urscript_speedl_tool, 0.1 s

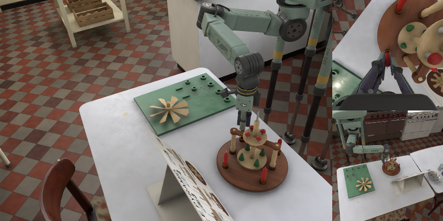R 208 737 774, 0 100 -1, -35 -1 -94, 12. Base. Camera 846, -6 64 77, 100 9 0

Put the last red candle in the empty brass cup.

speedl(in_tool([0.004, -0.009, 0.049, 0.00, 0.00, 0.00]), a=5)
rq_move(254)
set_base([0.000, 0.000, 0.00])
